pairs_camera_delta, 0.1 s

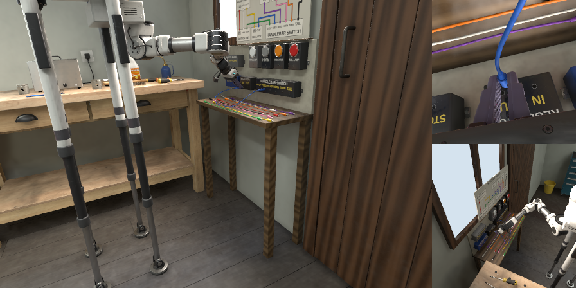R 140 -348 1564, 60 59 53, -46 -28 84, 10. Base. Camera 1061, -5 -94 -33

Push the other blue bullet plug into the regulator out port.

position x=+16 y=-2 z=-4 grip=-10 | base forward=+0 left=+0 turn_left=+0.0
